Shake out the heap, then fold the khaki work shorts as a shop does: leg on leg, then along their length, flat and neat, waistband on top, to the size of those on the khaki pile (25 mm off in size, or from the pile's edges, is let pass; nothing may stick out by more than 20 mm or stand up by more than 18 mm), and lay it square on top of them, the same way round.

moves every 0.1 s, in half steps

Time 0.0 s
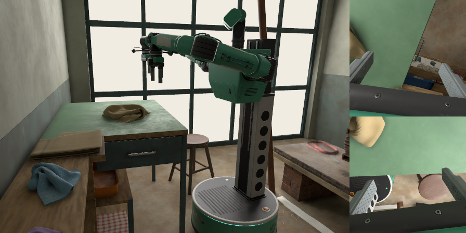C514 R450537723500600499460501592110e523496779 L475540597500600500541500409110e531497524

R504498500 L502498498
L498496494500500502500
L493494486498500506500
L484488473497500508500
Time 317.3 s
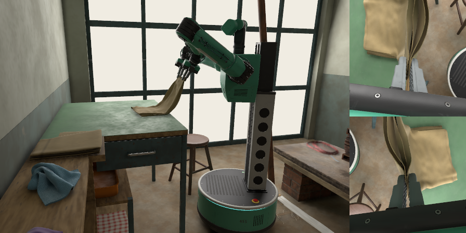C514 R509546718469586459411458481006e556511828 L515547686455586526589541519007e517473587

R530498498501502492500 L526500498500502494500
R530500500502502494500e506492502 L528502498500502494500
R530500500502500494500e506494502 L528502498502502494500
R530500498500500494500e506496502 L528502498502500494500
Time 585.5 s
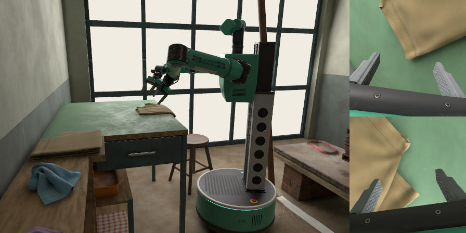C514 R450577732456580459411465528090e540534820 L465578677440577522566563459090e505504577

R520494505511470523500 L516494527522468499500
R522492507511470523500 L516494527522468501500
R524492508511472523500 L518494525522468501500
R524492508511472523500 L521494523522470499500
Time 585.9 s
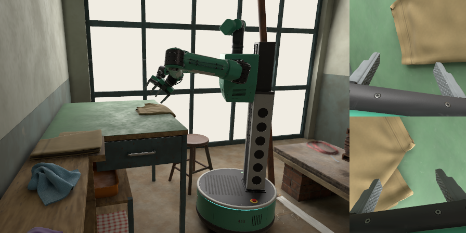C514 R454576734451575455415448505090e546534824 L469577683435574519573567486090e501509583

R526494508511472521500 L523494522524470500500e486520527
R526494508511472521500 L523494520524468502500e486520529
R526494508511472523500 L525496516522468501500e486524529
R528496508509472523514 L527498514520470501514e488520533
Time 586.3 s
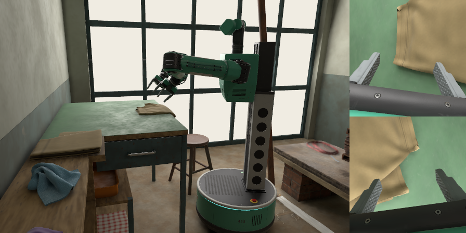C514 R459575736449571451425435484091e553534828 L473576687431571516572568514090e498514589

R533498510505482518500 L533500514512480505500e488514535
R541502513499494514500 L543502515503494508500
R553506514495500512500 L553506516497500512500
R563512514495500512500 L561512514495500512500
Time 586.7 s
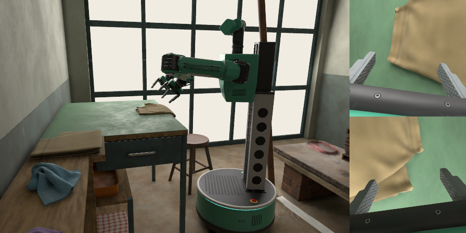C514 R468576739444565448434428481104e563535833 L483578690426565514567572519104e496516597

R567516516497500512500 L567518516495500512500
R567518516497500510500 L567522516497500512500e489512571
R565522514495500510500 L565524516497500512500e492490584
R561524512495500512500 L557524514497500512500e500468594
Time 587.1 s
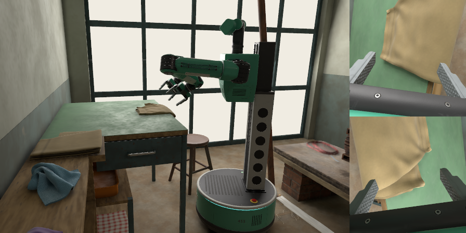C514 R482581743439559446440422483104e578536838 L496583694420559512560578518104e494517612

R548524509497498512500 L546524509495500512500e504468588
R536524504497498510504 L534524506495500512504e507474579
R522528501498500506500 L520528503e512480567
R514532499 L512532501e509484549
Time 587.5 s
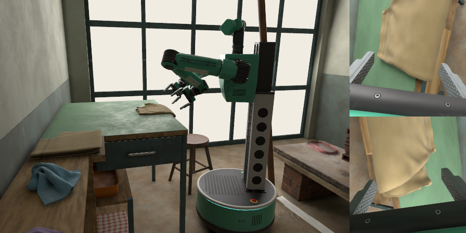C514 R488587744436554445445418484108e586537840 L502588696416554511555582516108e495511630

R510536499 L508538499e506504534
R508540499 L508540499
R508540501 L508540501
R506534498 L506534500
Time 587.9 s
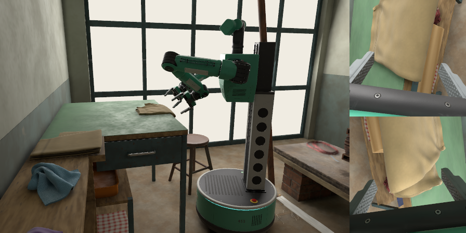C514 R489596745436554445445418484108e587540840 L504597696417554511555582516108e496514635

R506526498 L506526498
R504516498 L504516498
R504508498 L504508498
R502500498 L502502498
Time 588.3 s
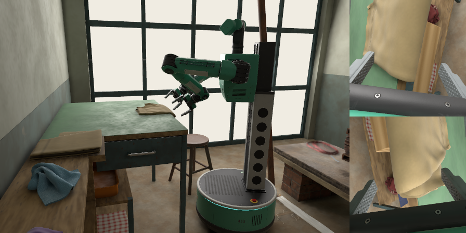C514 R490599745436554445445418484108e586542840 L504600696417554511555582516108e496518637

hold
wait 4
L500498496
hold
hold
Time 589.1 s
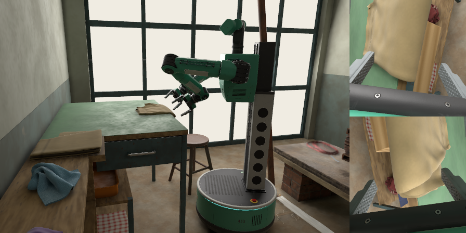C514 R490599745436554445445418484108e586542840 L504600696417554511555582516108e495518637

hold
R496504496500498504500 L498504498500498504500
R492510495500498506500 L494512498500498506500
R486520493499500508500 L486520495497500508500
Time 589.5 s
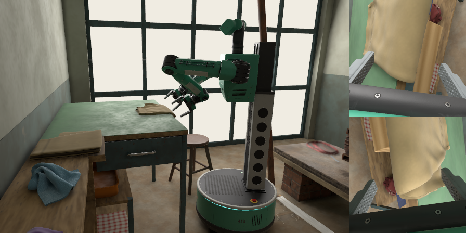C514 R488601745435552445447416484108e586543839 L503602696415552510553583516108e496519638

R483524491497500508500 L482524493497500508500
R481526491497500508500 L481524491499500508500
R480522493499500508500 L480522493499500508500
R483516491499500508500 L482516493497500510500
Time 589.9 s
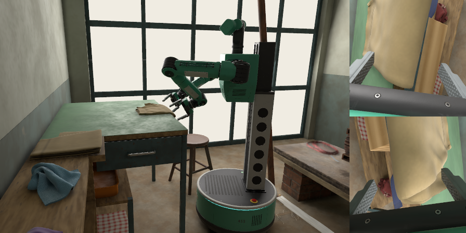C514 R484606743432547444452413485108e583550838 L498607695412547510548587514108e496523639

R482510493497500510500 L484510493497500512500
R485506491497500512500 L484506493497500512500
R484506493497500512500 L484506493497500510500
R485502491497500510500 L484504493497500510500
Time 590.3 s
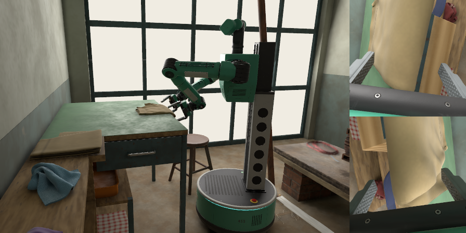C514 R480608742429541443459410487108e583557836 L495609694409541509541590513108e496524641

R484500493497500510500 L484502493497500510500
R485498491497500510500 L482498493497500510500
R482496493497500510500 L482496493497500510500
R482494493497500510500 L482496493497500510500
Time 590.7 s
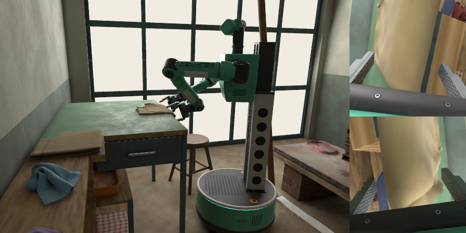C514 R476608741426534442466407489108e583563833 L490609692406533508534593510108e496525642

R484494493497500510500 L484496493497500510500
R488496493497500510500 L486494493497500510500
R492496493497500508500 L492494495497500508500
R496496496498500506500
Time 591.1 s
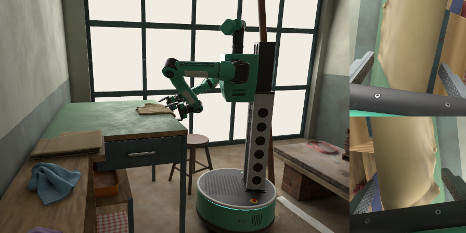C514 R473607740424529442471405491108e584569831 L488608691404528507529595509108e497525643

L500498498500500502500
hold
hold
R502492498500500502500 L504492498500500502500
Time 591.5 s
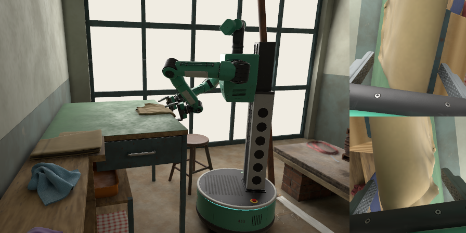C514 R473607740424527442472404491108e585570831 L488608691404527507528596509108e497525644

R504484498500500506500 L504484498498500506500e503488512
R506478498498500506500 L506478498497500508500
R508476501498502506492 L506478498498500506492
R510480501 L508480499
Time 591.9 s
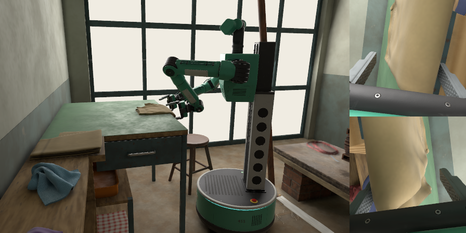C514 R474603740422523442476403493100e587571830 L489604691403523507524597507100e497522646

R512484501500500502500 L510482501500500502500
R514486501 L514486503
R514486501500500500485 L516488503500500500485
R514486503 L514488503500500498500
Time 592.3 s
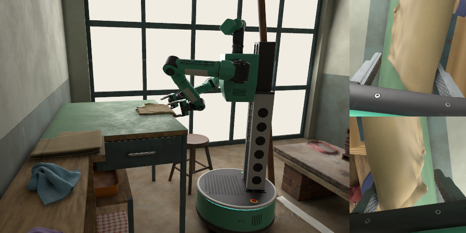C514 R477600741422523442476403493085e590570832 L491602692403523507524597507085e498521647

R512488503502500498500 L512488501502500496500
R510490501502500496500 L510488501502500496500
R508488501500500494481 L508488501502500496481
R506488500500500494500 L504490500502500496500
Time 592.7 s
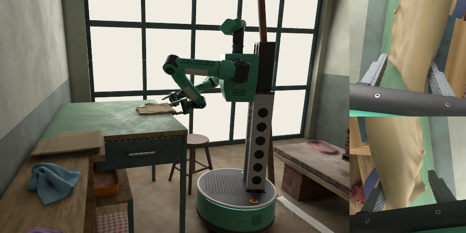C514 R478598742423526442473404492066e590566833 L493600693404526507527596508066e498520646

R502490500502500494500 L502490498502500494500
R502492498502500494500 L502492496502500494500
R502492498503500492488 L502494498502500494488
R500494498503500492500 L500494498501500492500
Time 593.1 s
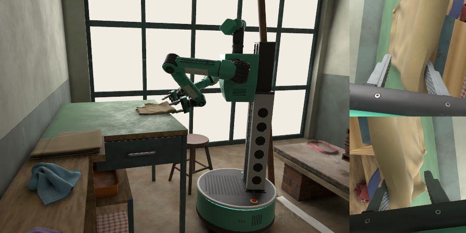C514 R479597741424531442468406491054e587560835 L493598693405531508531595509054e497518643

R498494500502500494500 L498494498501500492500
R498496498502500494500 L498496496502500494500
R500496498502500494500 L500496498502500494500
hold
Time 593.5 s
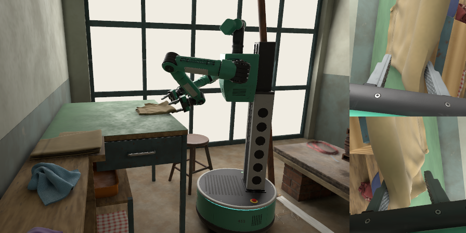C514 R478596741426535443464407489054e584556836 L492598693407535508536593510054e496516640

L500498498
hold
hold
R502504498500500500488 L502502498502500500488
R504508498500500498476 L502506498502500500476
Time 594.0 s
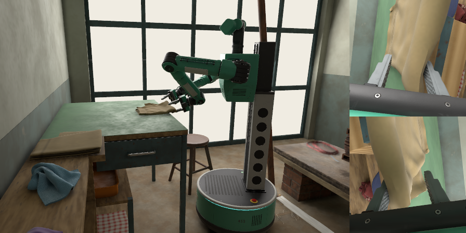C514 R478597741426535443464407489051e584556836 L492598693407535508536593511043e496516640

R504510498 L504510498
R504508498500500500489 L504510498500500502490
R506510498 L506510500
R506510500500500500490 L506510500500500500490
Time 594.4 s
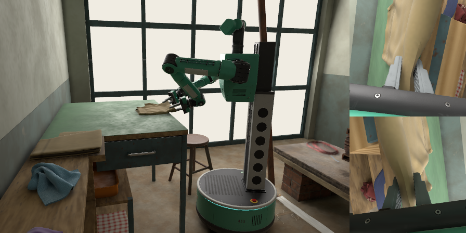C514 R479599741426536443464407490020e584557836 L493600693407535508535593511020e496518641

R506508500502500500490 L506508500500500500490
R504506498502500500494 L504506498500500500494
R504504498500500500494 L504504498500500500494
R502500498500500500495 L502502498500500500495
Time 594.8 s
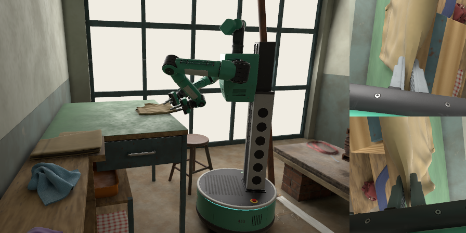C514 R479601742426536443464408489009e585558836 L494602693407535508536593511009e496520642

R502498498500500500495 L502498498500500500495
L502498498502500500495
hold
L500498498500500500500
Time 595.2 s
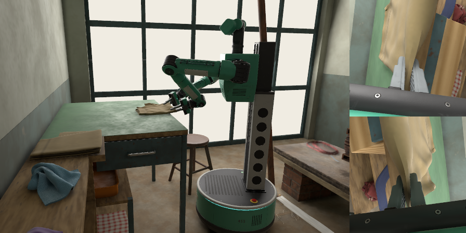C514 R479601742426536443463408489009e585558836 L494602693407535508536593511009e496520641

hold
hold
hold
hold
R500492498500500498500 L500494498500500498500
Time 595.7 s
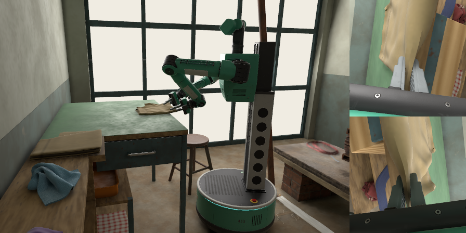C514 R479601742426536443463408489009e585558836 L494602693407535508536593511009e496520641

R498486498502500496500 L498488498502500494500
R494476498502500494500 L494478496502500494500
R490468495502500494500 L492468493502500494500
R488462495502500494500 L488462493502500494500
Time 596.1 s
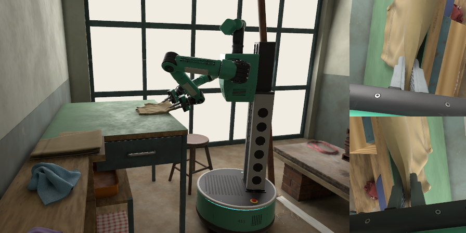C514 R478596741428540443459409488009e582552837 L492597692409540509541591512009e496515637

R486458495502500494500 L486458495502500494500
R486454495502500494500 L486456495500500494500
R484454495502500494500 L486456493500500494500e506452468
R484456493502500494500e474462500 L484458493502500494500
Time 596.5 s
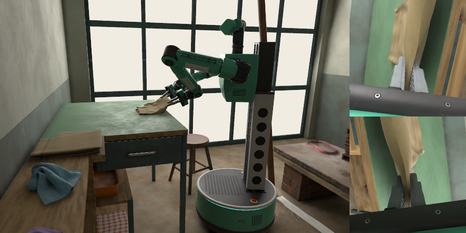C514 R474587740430544444455412487009e577544837 L489589692411544509545588513009e496506630

R482458493502500494500 L482458493502500494500
R478454493502500494500 L481456491502500494500
R476454492500502494500 L479454491502500494500
R477452490502502494500 L477452490502500494500
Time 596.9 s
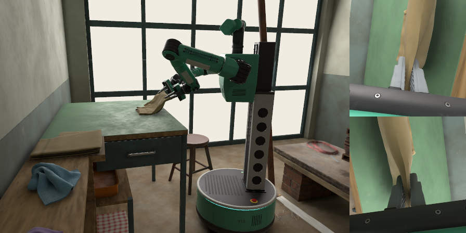C514 R470578739432548444451414486009e571538836 L484579690413548510549586515009e498498621

R475452490502500494500 L477450490502500494500
R473450490502500494500 L477450488502500494500
R472452492502500494500 L475452488502500494500e517462455
R475452490502500494500 L475452490502502494500e519464459
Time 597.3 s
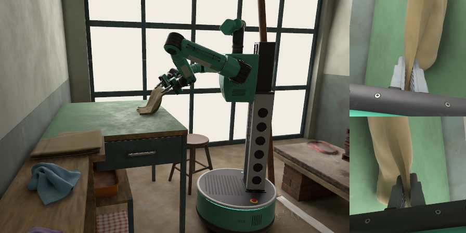C514 R464568737435552445447417484009e565533835 L478570689415552511553583516009e501490611

R474452492502502494500 L477452490500500494500
R475454490 L477454490500500494500
R475454490502500498500 L475454490
R473454490500500498500 L473456488502500498500
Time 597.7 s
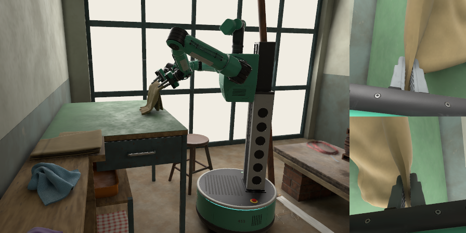C514 R458559735436555445444419483009e560528832 L472560687417555511556581516009e505483603

R473454490500500496500 L473454488502500498500
R473456490 L475456490502500496500e520478471
R475456490502500498500e473474484 L477458490
R478456493502502498500e477476486 L481458491500500498500
